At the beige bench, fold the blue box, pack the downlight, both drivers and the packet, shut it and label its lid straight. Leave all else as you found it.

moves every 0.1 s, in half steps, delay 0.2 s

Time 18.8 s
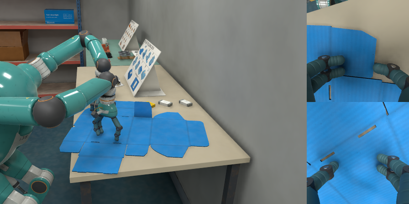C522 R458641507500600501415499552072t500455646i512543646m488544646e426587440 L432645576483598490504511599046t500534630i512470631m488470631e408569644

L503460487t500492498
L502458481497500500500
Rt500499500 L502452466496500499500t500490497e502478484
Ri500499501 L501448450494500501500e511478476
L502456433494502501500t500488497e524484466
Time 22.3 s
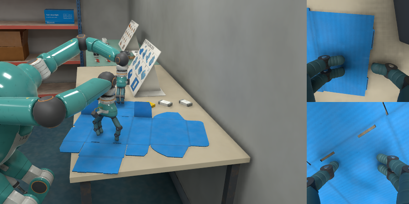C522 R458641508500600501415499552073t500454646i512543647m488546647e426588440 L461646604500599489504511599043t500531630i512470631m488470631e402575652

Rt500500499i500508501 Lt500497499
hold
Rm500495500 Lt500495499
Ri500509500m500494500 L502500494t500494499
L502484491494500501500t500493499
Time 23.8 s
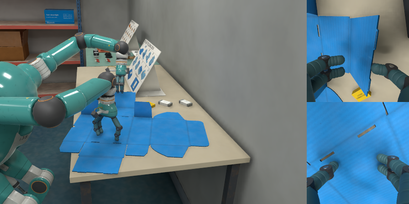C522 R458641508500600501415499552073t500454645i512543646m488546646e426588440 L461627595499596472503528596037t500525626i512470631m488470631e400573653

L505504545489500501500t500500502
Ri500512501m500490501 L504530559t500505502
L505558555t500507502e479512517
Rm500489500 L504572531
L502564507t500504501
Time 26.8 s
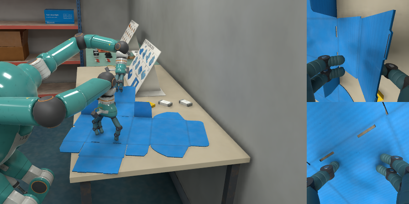C522 R458641508500600501415500552073t500456645i512549646m488543646e426588440 L460620587499590456503544590044t500531630i512470631m488470631e400572653

Rt500501500i500497501 L500448439492500501500
L501456434492500501500
L500462429492500501500t500499500
L501470424490500500500
L501480422490500500500e523480467
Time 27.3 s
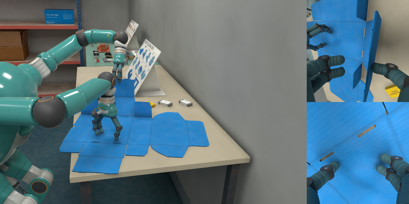C522 R458641508500600501415499552073t500456645i512549646m488543646e426588440 L460607572498587450503550587044t500532630i512470631m488470631e405567646

L500492419492500501500t500498499
L499500418492500501500
Rt500500501 L499508420489500501500
L499514420483500499500
Rm500501501 L499524423472500501500
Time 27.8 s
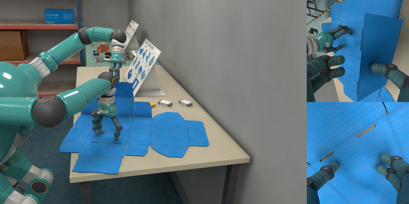C522 R458641508500600501415499552073t500456645i512549646m488543646e426588440 L459603550498582443503557582043t500530629i512470631m488470631e412564637

L500532426455500503500
Rt500501500m500500501 L503518464
L506490528506500499500t500500501
L506474571530500498500t500501501
L507478585537500498500
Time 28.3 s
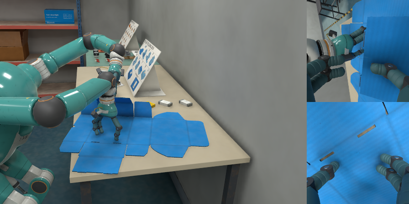C522 R458641508500600501415500552073t500456645i512549646m488543646e426588440 L458607534497567426503574567042t500530629i512470631m488470631e415569637

L507486582534500499500e478472506
L506488576530500501500t500501500
L504472547527500501500t500501500e497484490
L503444502524500499500e517476462
L503442477518500499500e520474455
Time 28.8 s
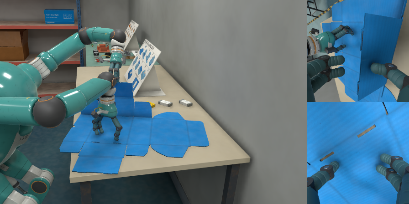C522 R458641508500600501415499552073t500456645i512549646m488543646e426588440 L459601556498586449503551586043t500531630i512470631m488470631e410562638

L502470484
hold
hold
hold
hold
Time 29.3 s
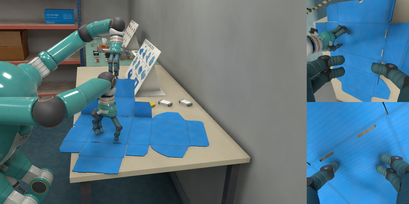C522 R458641508500600501415499552073t500456645i512549646m488543646e426587440 L459592554499591458503542591043t500531630i512470631m488470631e413559632

R501500498
R505474494497506500500t500503496i500495500m500496494 L504510495501506498500t500503501i500496502m500496502
R522456469500530500500t500507491i500488489m500489484 L502544478511530493500t500506507i500488513m500488513
R541456441504556501500t500510485i500488487m500490485 L499582459520554488500t500512515i500489514m500489514
R560480427506568502500t500509488i500488486m500497493 L500602452525566484500t500512514
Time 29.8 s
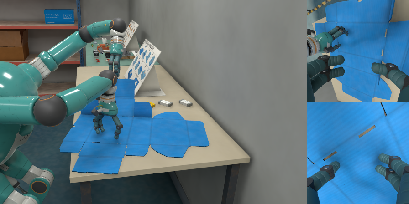C522 R461635503499600501424499565058t500462639i512539641m488534636e426585439 L460598551496593463518537591056t500535634i512462639m488462639e415560630

R570500428506568502500i500496493m500498497 L500606454525568484500i500496505m500496505
R574510428506566502500i500496497m500498499e489502481 L498606463525568484500t500504503
R571514429506566502500t500503504i500497500m500495497 L498608470525568484500t500501500
R559532437506570502500t500494507i500498500m500499500 L497610475524568483500t500499499e530524445
R544550451506566502500t500500499 L498604480522562484500e524524453
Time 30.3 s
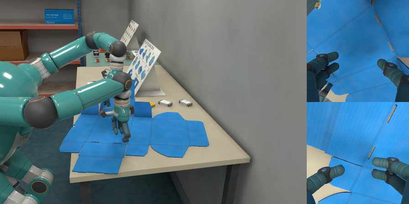C522 R478635485499600508472492596044t500469630i512530631m488530630e422585433 L460625542494599488570512570073t500546646i512456646m488456646e428567614

R522542472503540500500t500502497i500496498m500497500 L499570489513538490500
R507526491501514498500t500502496i500500499m500501500 L498534496
R499516502t500501498i500498499m500498499 L499514502
R499514502t500500499i500502500m500502500 L499514502500500500500
R500510500 L500516500
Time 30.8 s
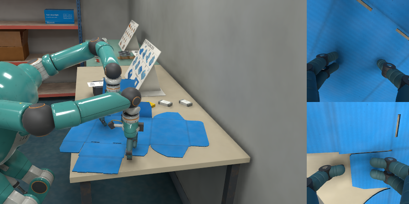C522 R484644479501599511504488599042t500469630i512528630m488529630e422590431 L459641539500600500589500547072t500545645i512456647m488456647e431572607

L500520500
Rt500499500
hold
hold
Rt500499501 Lm500499501
Li500499501
R503504500 Lt500500501
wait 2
